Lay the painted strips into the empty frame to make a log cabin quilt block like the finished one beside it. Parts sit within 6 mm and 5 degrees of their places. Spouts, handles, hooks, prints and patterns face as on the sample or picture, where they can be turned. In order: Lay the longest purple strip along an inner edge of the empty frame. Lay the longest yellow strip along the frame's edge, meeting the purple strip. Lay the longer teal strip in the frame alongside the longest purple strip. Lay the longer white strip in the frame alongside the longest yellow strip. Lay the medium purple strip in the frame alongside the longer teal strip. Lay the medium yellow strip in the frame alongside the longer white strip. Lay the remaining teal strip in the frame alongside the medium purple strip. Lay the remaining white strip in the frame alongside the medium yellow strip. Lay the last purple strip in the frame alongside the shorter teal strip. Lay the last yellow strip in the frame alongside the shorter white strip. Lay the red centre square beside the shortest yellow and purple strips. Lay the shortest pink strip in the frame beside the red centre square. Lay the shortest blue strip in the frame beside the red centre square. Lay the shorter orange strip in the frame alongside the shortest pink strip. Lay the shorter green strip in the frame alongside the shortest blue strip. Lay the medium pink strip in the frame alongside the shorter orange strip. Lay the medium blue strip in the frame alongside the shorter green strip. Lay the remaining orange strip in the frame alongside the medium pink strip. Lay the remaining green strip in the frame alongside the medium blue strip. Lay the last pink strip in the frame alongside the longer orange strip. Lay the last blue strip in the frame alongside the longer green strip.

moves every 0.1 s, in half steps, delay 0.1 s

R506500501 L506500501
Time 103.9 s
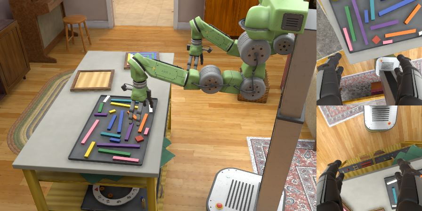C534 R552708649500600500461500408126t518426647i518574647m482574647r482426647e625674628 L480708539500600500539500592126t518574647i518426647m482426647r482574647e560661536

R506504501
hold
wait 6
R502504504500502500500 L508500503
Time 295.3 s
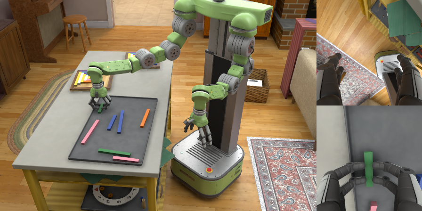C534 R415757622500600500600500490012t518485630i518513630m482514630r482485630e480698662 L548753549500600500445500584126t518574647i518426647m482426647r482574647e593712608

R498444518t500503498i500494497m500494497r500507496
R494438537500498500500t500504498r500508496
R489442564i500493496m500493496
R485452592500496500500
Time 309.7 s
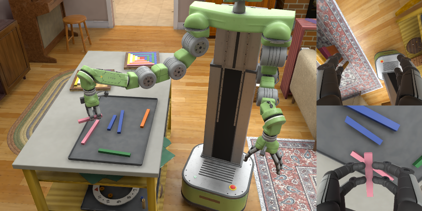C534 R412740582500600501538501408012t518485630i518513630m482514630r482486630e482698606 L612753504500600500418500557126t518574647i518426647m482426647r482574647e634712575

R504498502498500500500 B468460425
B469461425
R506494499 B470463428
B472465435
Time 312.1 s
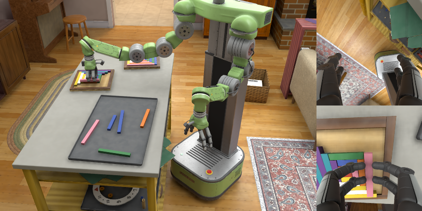C534 R392750689500600500500500400012t518485630i518513630m482514630r482486630e467704692 L547753544500600499445501584126t518574647i518426647m482426647r482574647e592712603

R502522502
R500510504
R498502504
R498500504
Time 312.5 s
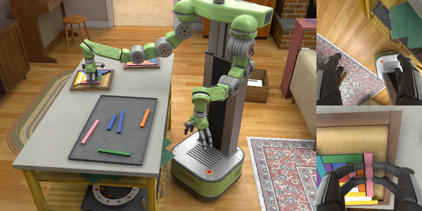C534 R392754690500600500500500400012t518485630i518513630m482514630r482486630e468706692 L548753544500600499445501584126t518574647i518426647m482426647r482574647e592712603

R498498504
hold
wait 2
R504498500t500501500i500497499m500496499r500505497
R504500500t500500501i500499500m500499500r500501500
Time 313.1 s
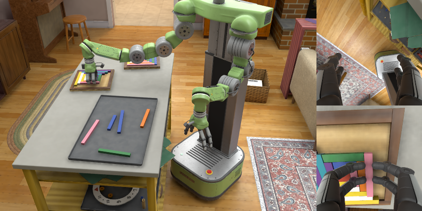C534 R391754690500600500500500400012t518485630i518513630m482514630r482486630e467706692 L548753544500600499445501584126t518574647i518426647m482426647r482574647e592712603

Rt500499500i500501500m500501500r500499500
R502494500t500498500i500502500m500502500r500498500
R502482500t500497500i500503500m500503500r500497500
R504470498t500495500i500506500m500506500r500495500
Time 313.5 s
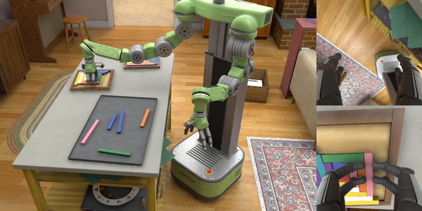C534 R391754690500600500500500400014t518484630i518514630m482514630r482485630e467706692 L548753544500600499445501584126t518574647i518426647m482426647r482574647e592712603

R507460489500496500500
R514452478500490500500
R523450453500482500500
R534456430500472500500
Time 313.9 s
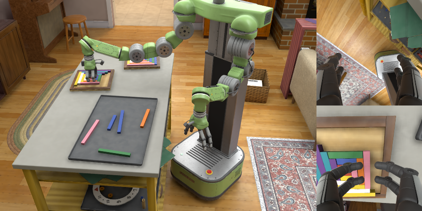C534 R392747688500600500504500400024t518480630i518519631m482520631r482481630e467703691 L548753544500600499445501584126t518574647i518426647m482426647r482574647e592712603

R545466402500462500500
R551476385500456500500
R554486377500452498500
R556494375500452498500
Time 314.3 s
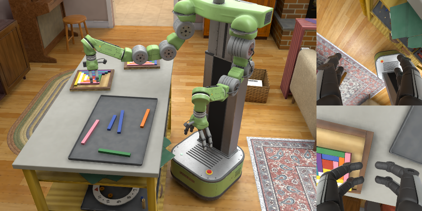C534 R400740669499600500528500404024t518479630i518520631m482520631r482480630e472702682 L548753544500600499445501584126t518574647i518426647m482426647r482574647e592712603

R556496375500452500500
R556498377500452500500
R554498377500452498500
R554498377500452498500
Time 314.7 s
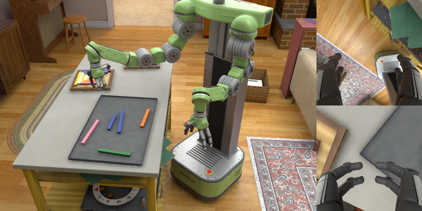C534 R411739643499600500560501420024t518479630i518520631m482520631r482480630e479702670 L548753544500600499445501584126t518574647i518426647m482426647r482574647e592712603

R554496377498452500500
R556498377498452500500
R554496377498452500500
R554498379498452500500
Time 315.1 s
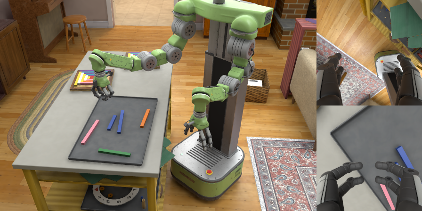C534 R422739617500600500584500445024t518479630i518520631m482520631r482480630e483701657 L548753544500600499445501584126t518574647i518426647m482426647r482574647e592712603

R549496387498456500500
R545498402498460500500
R533496426498470500500
R524498449498480500500
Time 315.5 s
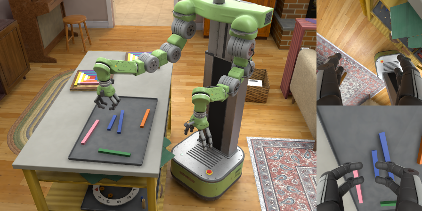C534 R432739593500600500597500475025t518479630i518520631m482520631r482480630e486696644 L548753544500600499445501584126t518574647i518426647m482426647r482574647e593712603

R513498476498490500500
hold
hold
hold
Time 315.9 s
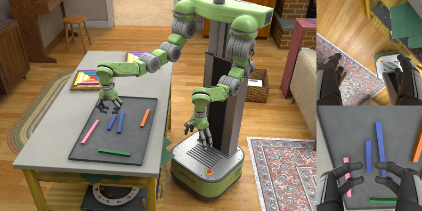C534 R435739586500600500599500484025t518479630i518520631m482520631r482480630e487694640 L548753544500600500445500584126t518574647i518426647m482426647r482574647e593712603

R500498502
R500502502
R502522502
R502544502
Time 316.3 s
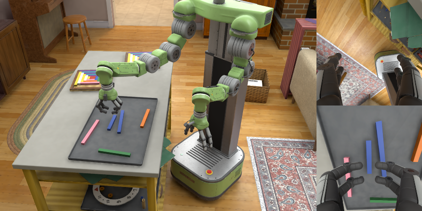C534 R435739586500600500599500484025t518479630i518520631m482520631r482480630e487695640 L548753544500600500445500584126t518574647i518426647m482426647r482574647e593712603

R502558502
R500558502
R500552502
R500542502
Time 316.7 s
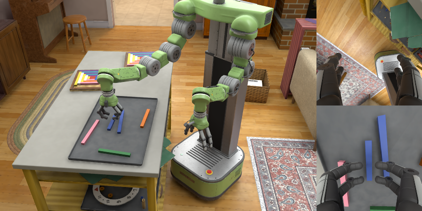C534 R435750586500600500599500484025t518479630i518520631m482520631r482480630e487700641 L548753544500600500445500584126t518574647i518426647m482426647r482574647e593712603

R502530502
R502520502
hold
hold
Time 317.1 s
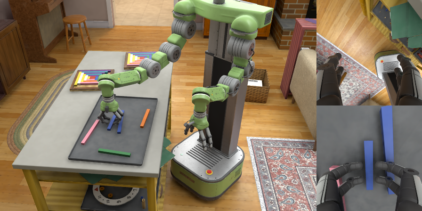C534 R435758586500600500599500484025t518479630i518520631m482520631r482480630e488703641 L548753544500600500445500584126t518574647i518426647m482426647r482574647e593712603

hold
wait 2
R501498506
hold
hold
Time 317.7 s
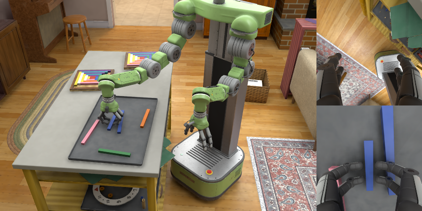C534 R435758586500600500599500484025t518479630i518520631m482520631r482480630e488704642 L548753544500600500445500584126t518574647i518426647m482426647r482574647e593712603

hold
R502502502
hold
R502502502
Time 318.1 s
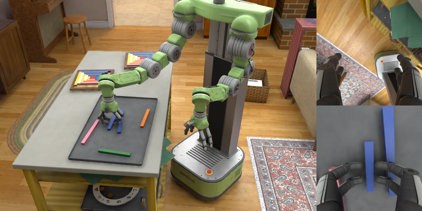C534 R434758586500600500599500484024t518479630i518520631m482520631r482480630e488704642 L548753544500600500445500584126t518574647i518426647m482426647r482574647e593712603

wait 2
Rt500504500i500498500m500497500r500503500
Rt500506500i500495500m500495500r500505500
hold
Rt500504500i500496500m500495500r500505500
